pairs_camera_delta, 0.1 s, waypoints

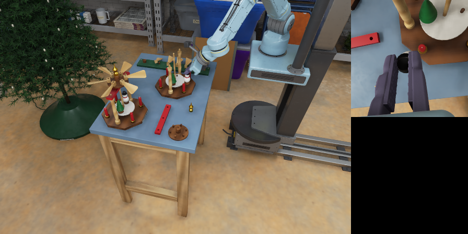R 59 -223 1147, -63 41 66, 26 -69 68, 13. Base. Camera 1580, -2 -71 -71

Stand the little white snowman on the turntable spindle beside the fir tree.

position x=+9 y=-62 z=+46 rotation rx=+0.2 ry=+2.6 rz=+2.5 grip=-13 | base forward=+0 left=+0 turn_left=+0.0
